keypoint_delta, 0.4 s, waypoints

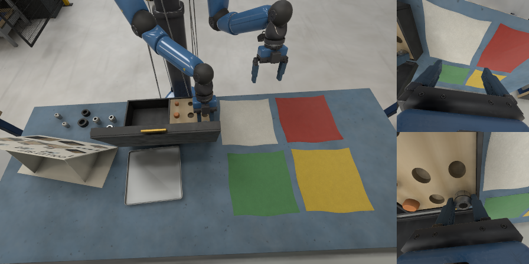R 5 685 400, 3 94 -35, 100 0 8, 40. L 259 564 535, 3 94 -34, 100 0 8, 94. Base. Camera 788, -3 89 46, 100 4 0

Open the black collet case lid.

R499496499540501505461501499 L500500499 B500500500
